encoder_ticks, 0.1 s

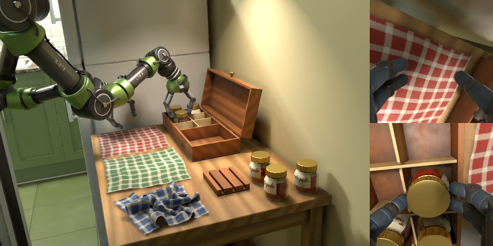R joints -40 31 79 -24 -78 -144, 581 141 83, 0 0 -100, -100 -3 0, 51, tips 0 -38 145, 12 31 146, -12 29 147. L joints -22 -36 139 -46 -56 -128, 371 214 65, 39 13 -91, 86 31 41, 59, tips 0 39 145, 12 -37 147, -12 -37 147. Torso joints 586. Base. Camera 267 -1223 522, 22 92 -33, 96 -26 -7
1593,2398,2951,1773,1163,413,51,0,-38,145,12,31,146,-12,29,147,1792,1643,3624,1521,1407,590,59,0,39,145,12,-37,147,-12,-37,147,586,0,0,2048

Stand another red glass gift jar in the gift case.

1593,2398,2951,1773,1163,413,53,0,-39,145,12,33,146,-12,30,147,1792,1643,3625,1521,1407,590,59,0,39,145,12,-38,147,-12,-38,147,586,0,0,2048
